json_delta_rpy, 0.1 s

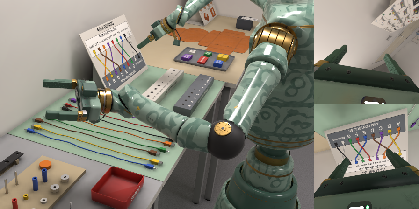R 635 -236 209, 72 0 -69, 0 100 -1, 110. L 551 578 297, 75 65 14, -61 75 -24, 110. Base. Camera 16 1275 729, 30 -84 -45, -93 -37 7

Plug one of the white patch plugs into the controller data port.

{"left": {"position": {"x": 17.1, "y": -28.7, "z": 6.1}, "rotation": {"roll": 5.2, "pitch": 1.7, "yaw": -6.1}}}
